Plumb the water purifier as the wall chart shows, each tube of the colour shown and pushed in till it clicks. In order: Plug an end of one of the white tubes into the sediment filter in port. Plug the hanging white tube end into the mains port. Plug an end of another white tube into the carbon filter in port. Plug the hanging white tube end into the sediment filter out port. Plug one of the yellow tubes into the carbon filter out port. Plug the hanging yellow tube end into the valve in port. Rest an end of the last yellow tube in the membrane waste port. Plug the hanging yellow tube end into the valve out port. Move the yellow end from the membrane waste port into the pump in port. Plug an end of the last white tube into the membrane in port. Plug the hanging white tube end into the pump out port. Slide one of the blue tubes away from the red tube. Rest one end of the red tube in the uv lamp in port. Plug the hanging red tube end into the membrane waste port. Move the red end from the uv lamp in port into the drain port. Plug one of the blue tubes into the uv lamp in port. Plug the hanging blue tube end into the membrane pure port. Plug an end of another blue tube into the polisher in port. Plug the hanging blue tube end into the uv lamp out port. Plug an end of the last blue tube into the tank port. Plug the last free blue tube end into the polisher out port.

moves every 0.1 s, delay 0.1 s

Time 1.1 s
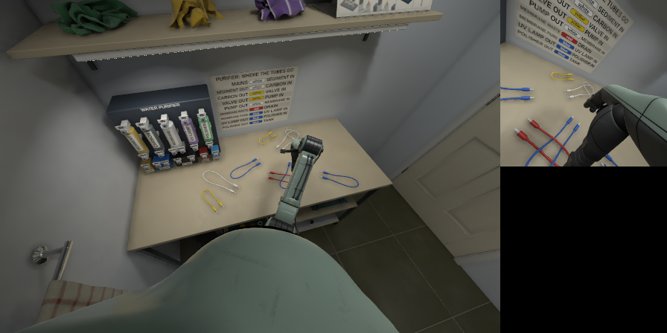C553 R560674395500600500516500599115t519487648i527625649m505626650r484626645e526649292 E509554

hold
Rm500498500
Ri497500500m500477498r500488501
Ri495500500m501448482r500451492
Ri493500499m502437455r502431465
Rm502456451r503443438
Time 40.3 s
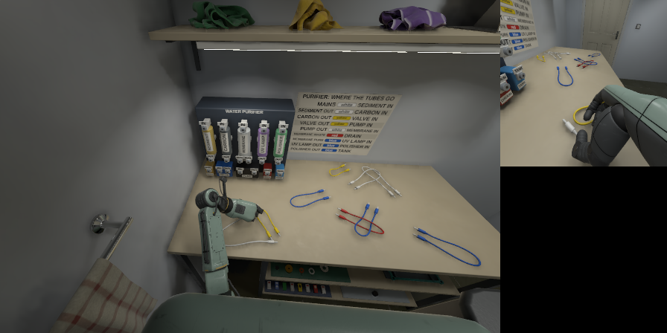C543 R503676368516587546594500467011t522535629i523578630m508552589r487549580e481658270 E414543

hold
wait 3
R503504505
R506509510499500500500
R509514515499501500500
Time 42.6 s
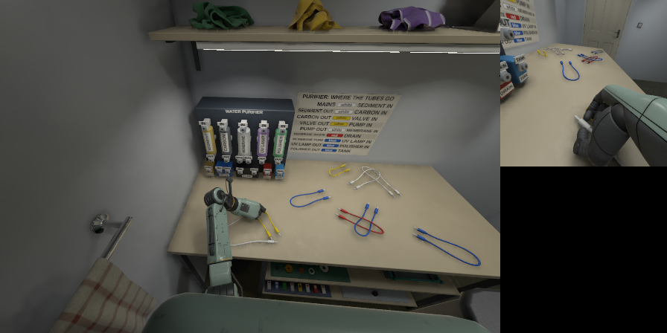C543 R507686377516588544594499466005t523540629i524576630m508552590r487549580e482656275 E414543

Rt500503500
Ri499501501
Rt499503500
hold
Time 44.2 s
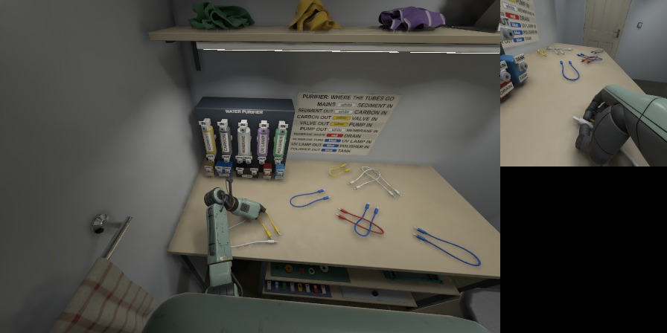C543 R507686376516588544594500466000t522547626i524574629m508552579r486550571e482656275 E414543

hold
hold
Rt502509496m500501499r500501498
hold
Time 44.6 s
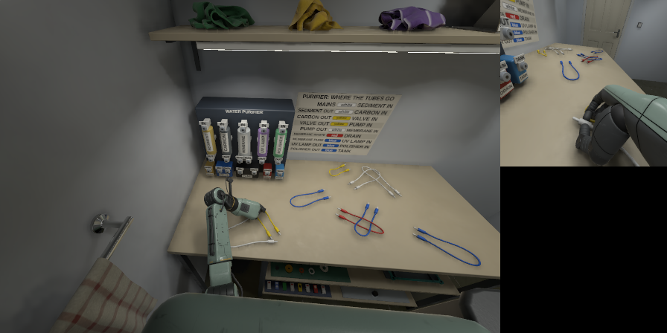C543 R507686376516588544594500466000t522547626i525574629m508553576r486551568e482656275 E414543

R499502501
R499498501
R498491501
R497477504502499503500
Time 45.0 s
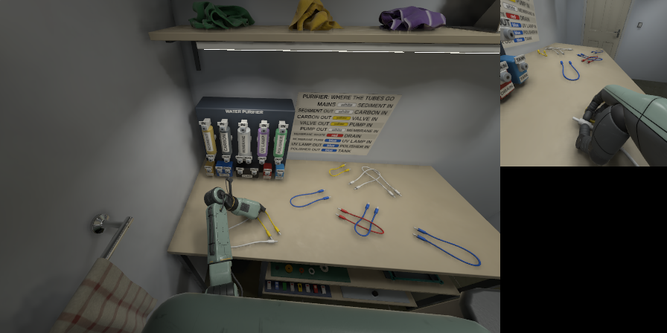C543 R507685376516588544594500466000t522547627i525573630m508554576r486552567e482656275 E414543

R496463508505498506500t502510495i502488495
R494452514509497510500
R491447518510496514500
R490445520511495515500
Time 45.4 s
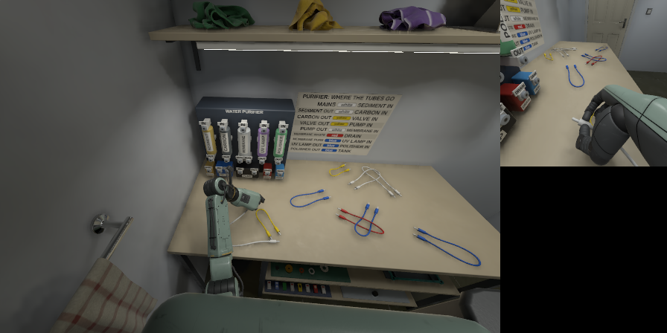C543 R504668382504585553594514470000t522547627i525573630m508554576r486552567e482654279 E414543

R489445520512495515500
R489445519512495516500
R488444519512494516500
R487445519512493516500
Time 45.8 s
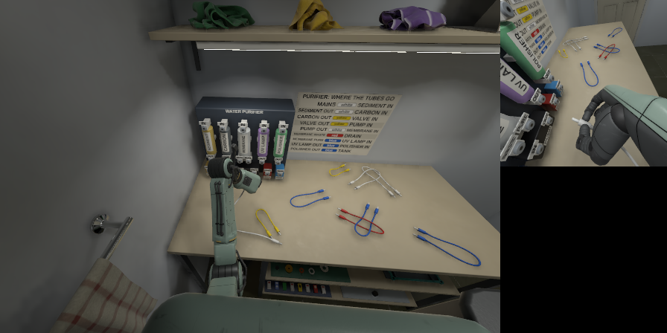C543 R498643391481572567590541482000t521547627i525572630m508554576r486552567e484648289 E414543

R486446519512493517500
R484447517511492519500
R480448515509490520500
R476452512507489523500
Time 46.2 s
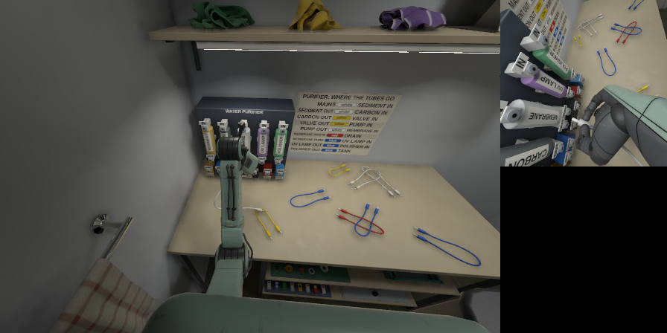C543 R488615400452548573574568503000t521547627i525572630m508554576r486552567e490637302 E414543

R472458507505487525500
R469469500502486525500
R468479494499485524500
R467487488496483524500
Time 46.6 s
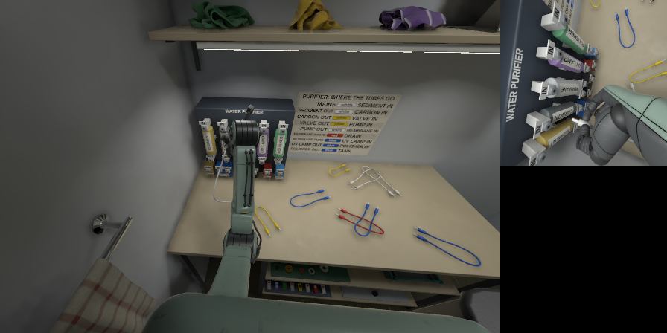C543 R474599400426523563542589518000t521547627i525572630m508554576r486552567e497631308 E414543

R465493482494482524500
R465497478492482523500
R464500475491481523500
R471502478492484519500
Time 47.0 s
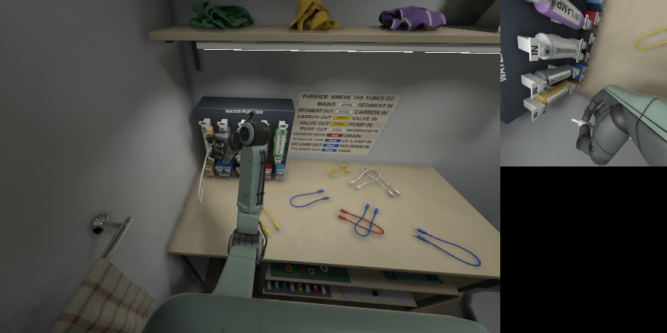C543 R459595392409502542509598515000t521547627i525572630m508554576r486552567e499632307 E414543

R480502484495489513500
R489503491497493507500
hold
R500501500
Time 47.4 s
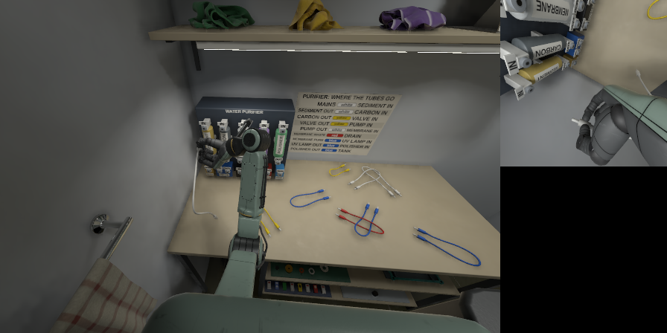C543 R451595385405489529491599509000t521547627i525572630m508554576r486552567e499635304 E414543

hold
hold
hold
hold
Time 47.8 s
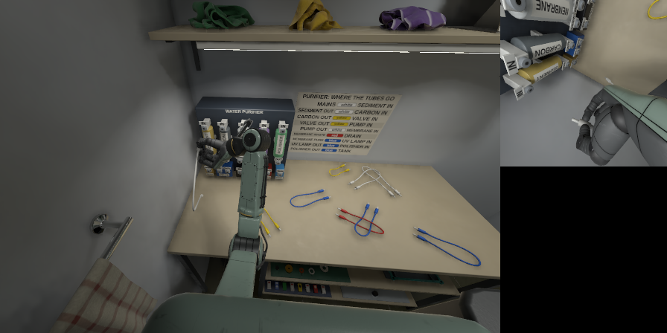C543 R452595385405489529491599509000t521547627i525572630m508554576r486552567e500635304 E414543

R499500499
hold
R499500500
hold
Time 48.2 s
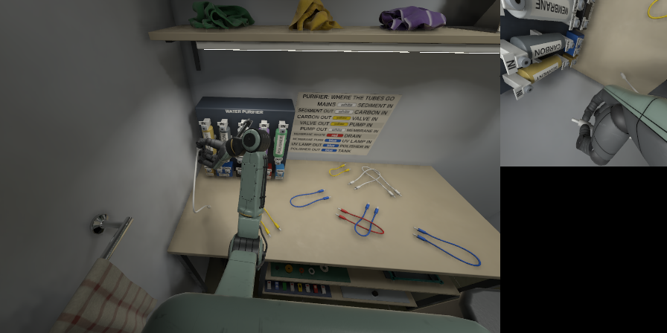C543 R451595385405489529491599509000t521547627i525572630m508554576r486552567e499635304 E414543

R500500500
Rt504511495
hold
hold
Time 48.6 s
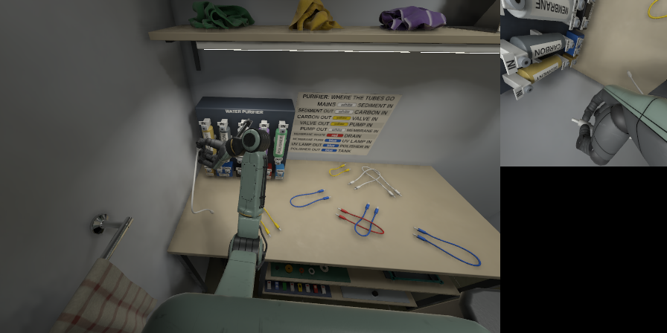C543 R451595385405489529491599509000t521547627i525572630m508554576r486552567e499635304 E414543

hold
hold
hold
hold
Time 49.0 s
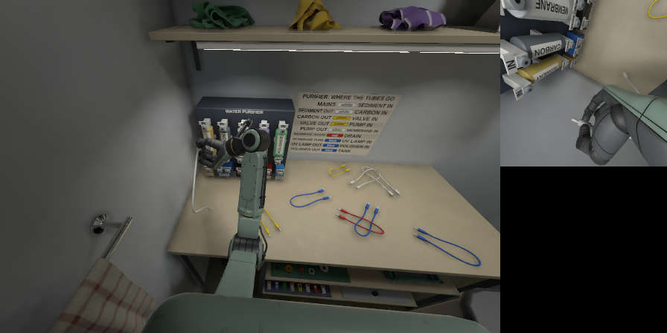C543 R451595385405489529491599509000t521547628i525572630m508554576r486552567e499635304 E414543

hold
hold
hold
hold
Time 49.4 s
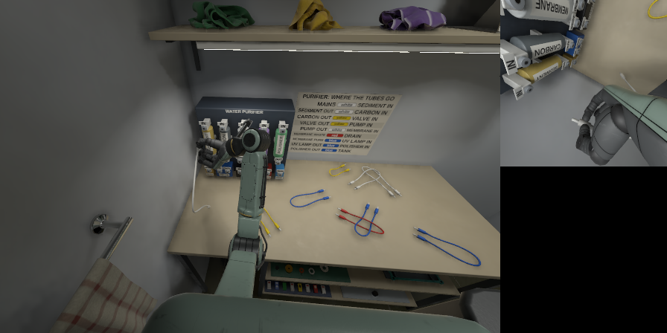C543 R451595385405489529491599509000t521547628i525572630m508554576r486552567e499635304 E414543

hold
hold
hold
hold
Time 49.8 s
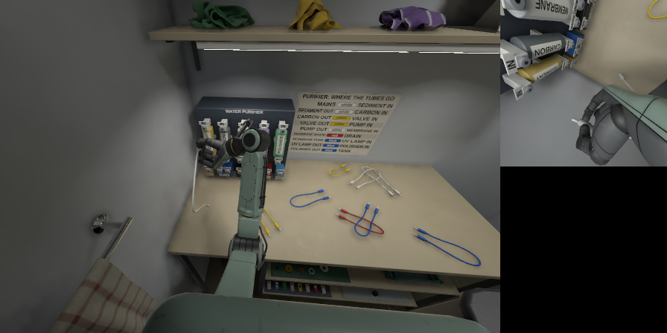C543 R451595385405489529491599509000t521547628i525572630m508554576r486552567e499635304 E414543

hold
hold
hold
hold
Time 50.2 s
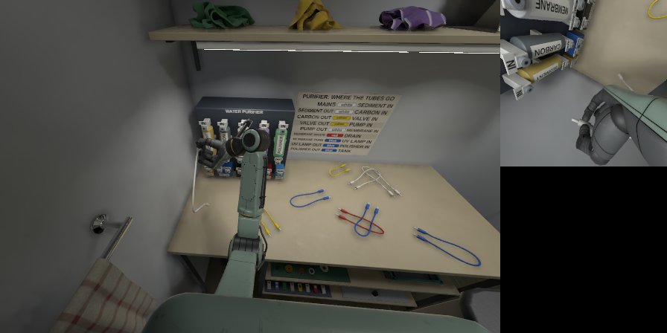C543 R451595385405489529491599509000t521547628i525572630m508554576r486552567e499635304 E414543

hold
hold
hold
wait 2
R498501508499500499500t505518489i502483490m500500501r500500501
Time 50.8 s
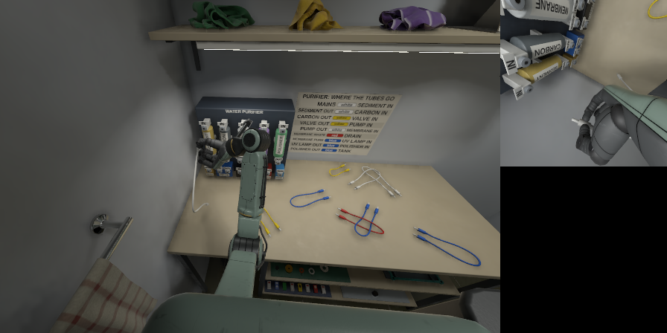C543 R451595385405489529491599509000t521547628i525572630m508554576r486552567e499635304 E414543

R496502518498499498500t507525483i504476485
R494503531497498496500
R492505541496498494500t507526482i506475484
R492504543496498494500m500500499
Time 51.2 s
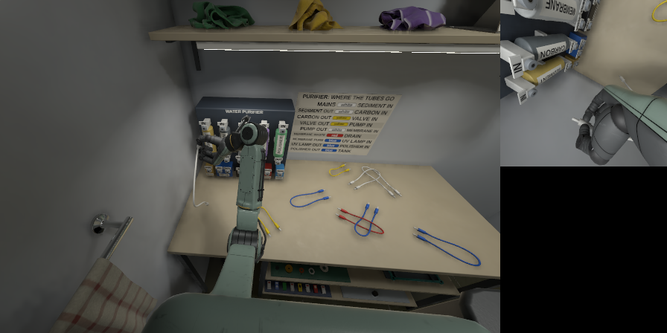C543 R450596393404492527494600506000t522547627i524572630m508554576r486552568e498629310 E414543

R493504541496498494500
R494503534497499495500
R497501523
R499500513
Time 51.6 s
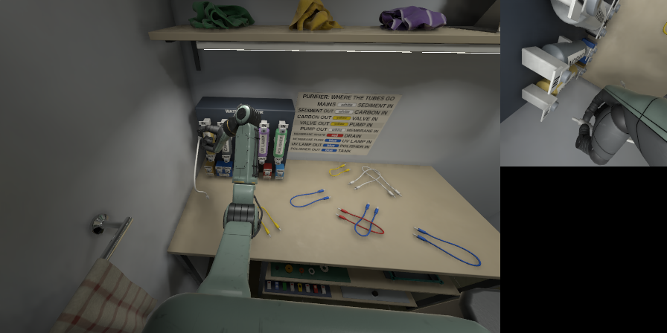C543 R446599410403501523501600500000t522547627i524572630m508554576r486552568e496614320 E414543

R500500504500501499500
hold
hold
R500500500
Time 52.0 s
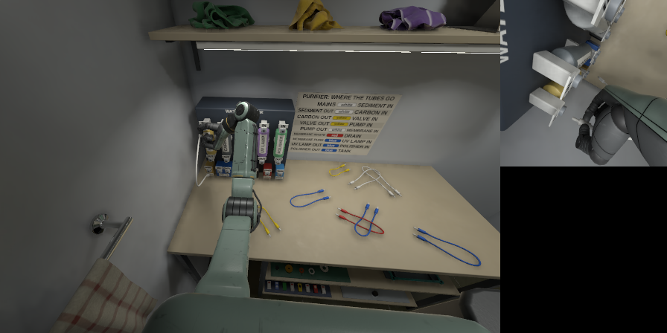C543 R446599414403503524503600500000t522547627i524572630m508554576r486552568e495611322 E414543

hold
hold
hold
hold
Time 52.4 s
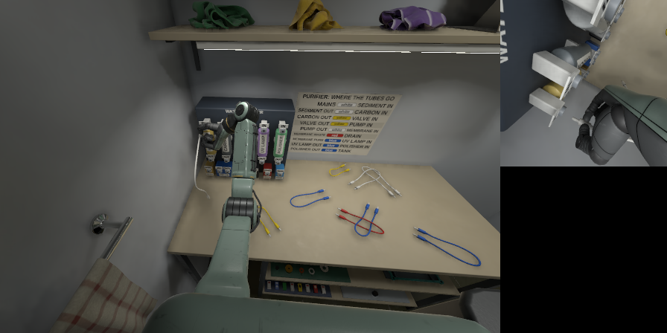C543 R446599414403503524503600500000t522547627i524572630m508554576r486552568e495611322 E414543

hold
hold
R500499500
hold
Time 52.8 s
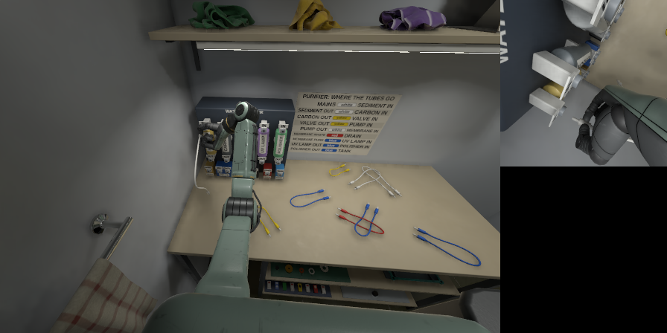C543 R446599414403503524503600500000t522547627i524572630m508554576r486552568e495611322 E414543

R501499500
hold
hold
hold
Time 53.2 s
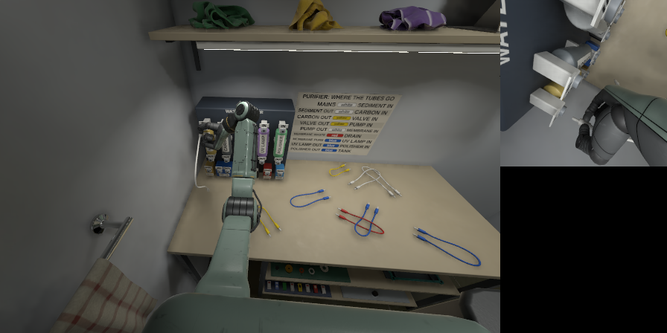C543 R446599414403503524503600500000t522547627i524572630m508554576r486552568e495611322 E414543

hold
hold
hold
hold
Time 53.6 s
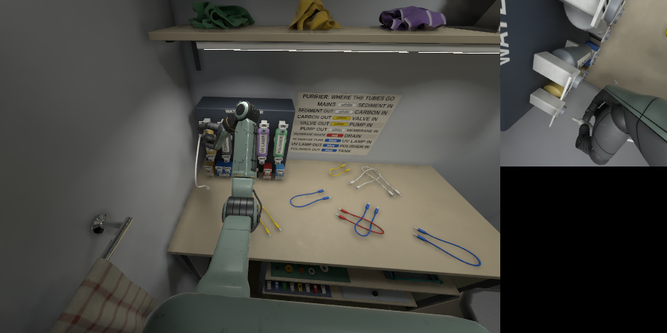C543 R446599414403503524503600500000t522547627i524572630m508554576r486552568e495611322 E414543

hold
R501500505
R503500511
R504500512
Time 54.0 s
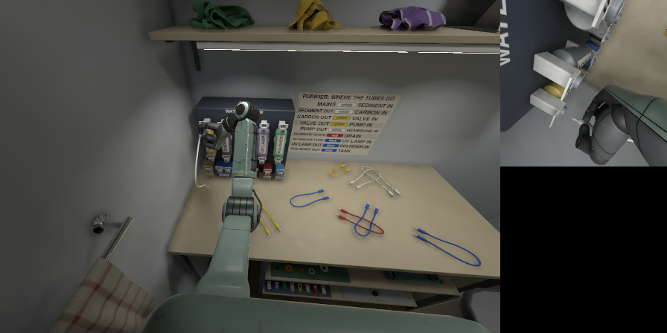C543 R447599415403503524503600500000t522547627i524572630m508554576r486552568e495610323 E414543

R503500511
R501500508
R500500505t505526482
hold
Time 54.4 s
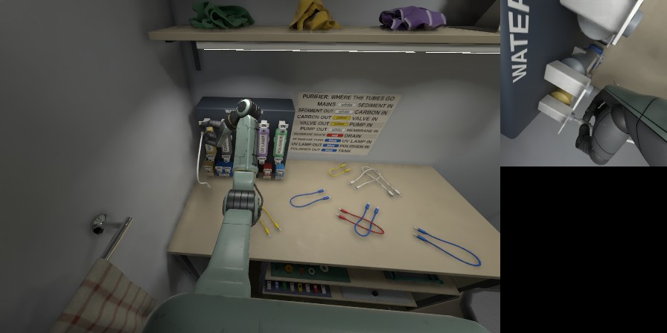C543 R448599420403503524503600500000t522547627i524572630m508554576r486552568e496605325 E414543

R500500501
hold
hold
hold
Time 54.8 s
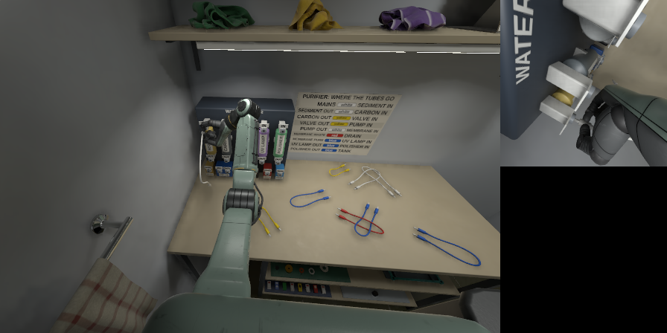C543 R448599420403503524503600500000t521547627i524572630m508554576r486552568e496605325 E414543

hold
hold
hold
hold
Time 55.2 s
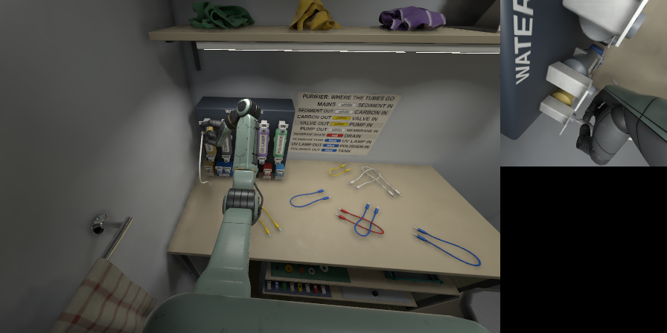C543 R448599420403503524503600500000t521547627i524572630m508554576r486552568e496605325 E414543

hold
hold
R498499500499505501500
R497498500498510502500
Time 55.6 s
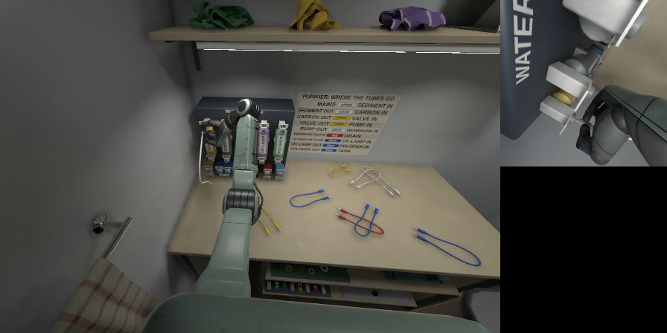C543 R448599420403503525503600500000t521547627i524572630m508554576r486552568e496606325 E414543

R498498502499508502500
R499499504
R501499505500500500500
R503498507
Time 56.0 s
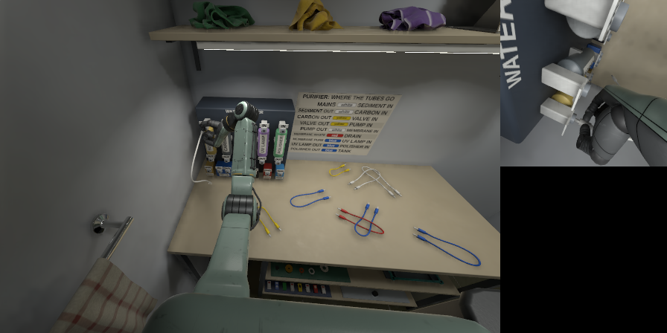C543 R447599421406501534500600498000t521548627i524572630m508554576r486552568e495609323 E414543

R502498509
R502497512
R502496516
R502496519
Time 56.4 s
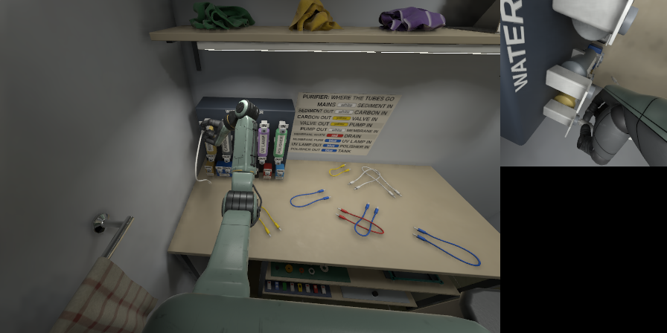C543 R448599425406502533501600497000t520548627i524573630m508554576r486552568e495604326 E414543

R502493515
R502491512t509524484i506473483
R502491512
hold
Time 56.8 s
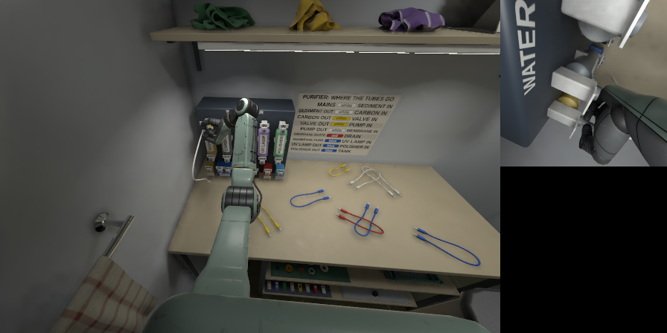C543 R448598426406502534501600496000t517550627i524575631m508554576r486552568e496603327 E414543

hold
R501494508
R501497503
R501499500
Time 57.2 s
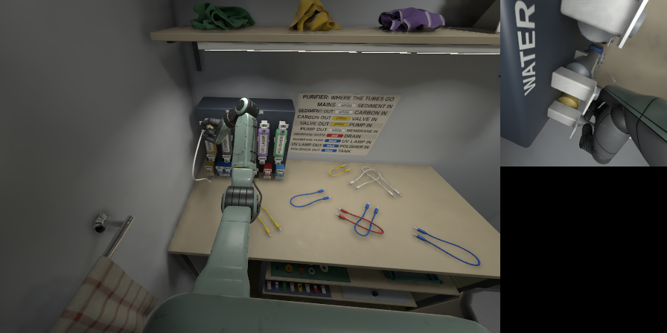C543 R448598426406502534500600496000t517550627i524575631m508554576r486552568e496603327 E414543

R501501497
R501501496
R500501497
hold
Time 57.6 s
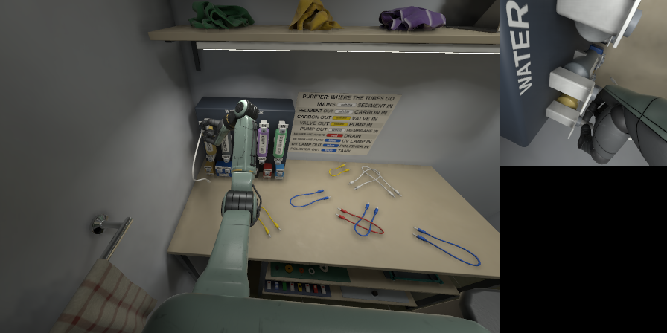C543 R447599424406501534500600498000t519549628i524573631m508554576r486552568e495606324 E414543

hold
hold
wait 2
R500499499
hold
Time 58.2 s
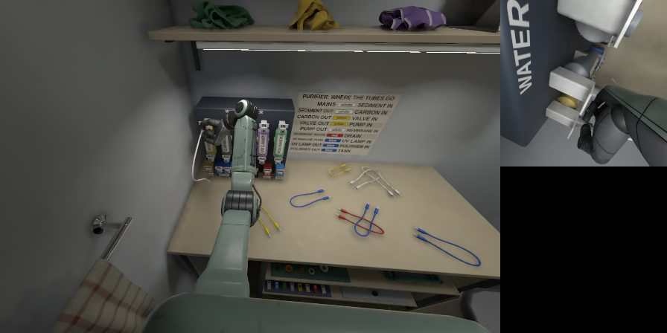C543 R447599424406501534501600498000t519548628i524573631m508554576r486552568e495606324 E414543

hold
hold
R500499499t507525482
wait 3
Rt505518488i504481489
R500500499t501506497i501494497
R499500498t500499500i501500500
Ri500501500
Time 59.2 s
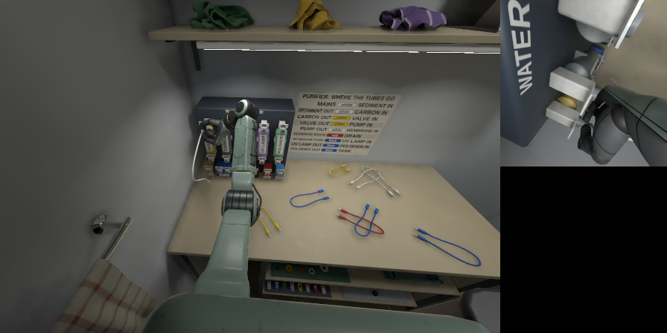C543 R448599424406501534501600498000t519548628i524573631m508554576r486552568e495606324 E414543

Rt500499500
Ri499501500
Rt500497500i500503500
Rt501489501i499507499m500499505r500498504
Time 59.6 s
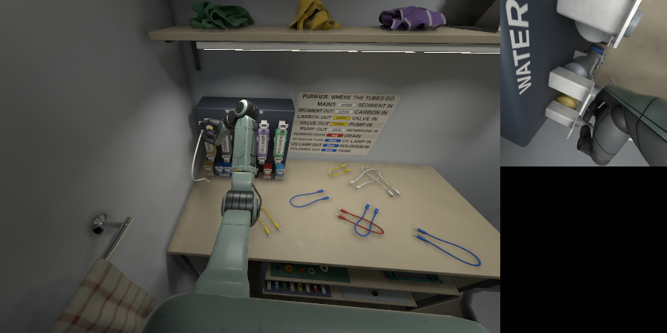C543 R447599424406501534501600498000t519546628i523576631m508554576r486552568e495606324 E414543

Rt503483501i499510499m500498508r500499506
Rt502488501i499506500m500498509r500499506
Rt502495500i500501500m500500507r500499506
Ri500497500m500501505r500498505
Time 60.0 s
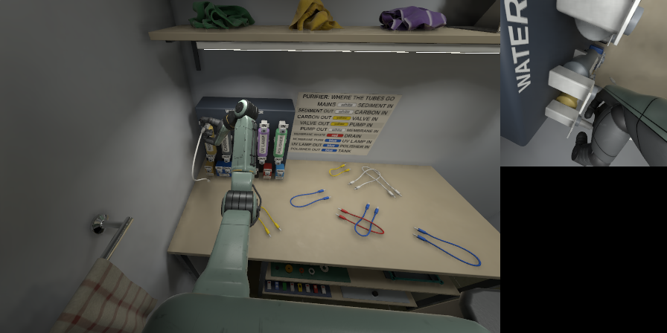C543 R447599424406501534501600498018t522531629i523584631m508552586r487550575e495606324 E414543

Rm500501504r500499504
Rt500501500
R501500499
R505500498r500500501
R509501496
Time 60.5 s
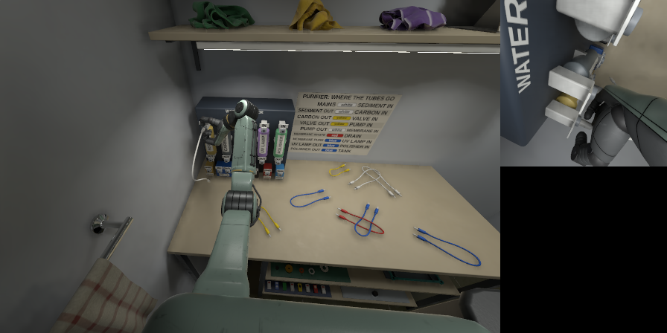C543 R447599424406501534501600498017t522531629i523581630m508552589r486549579e495606324 E414543

R515506490498501501500
R518515483495502502500
R517526476492503504500
R514536470489504505500
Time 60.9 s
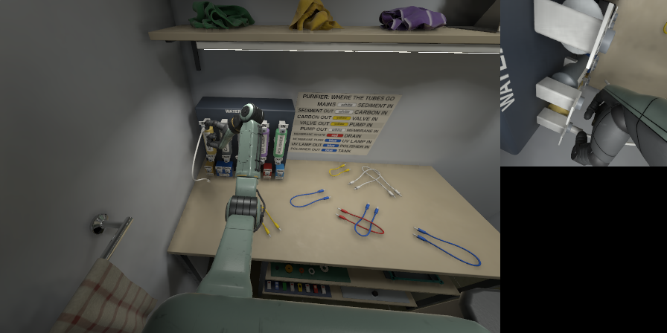C543 R454603418407501536498600493016t522532629i523581630m508552589r486549580e499615319 E414543

R511543468486504506500
R509546470484504507500
R507549474483504507500
R505552477481503507500
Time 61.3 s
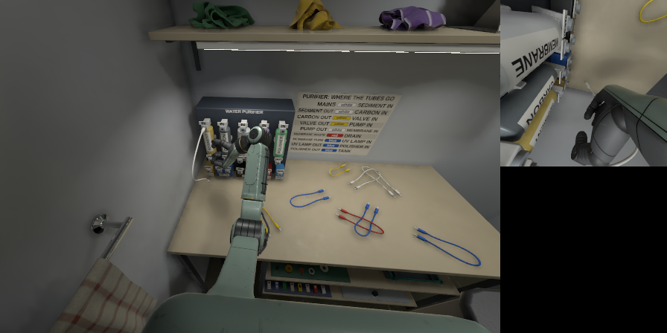C543 R459620407409501542489596475016t522532629i523581630m508552589r486549580e501627311 E414543

R504554481480502507500
R504553484480501507500
R503551486480501507500
R502546487482502506500
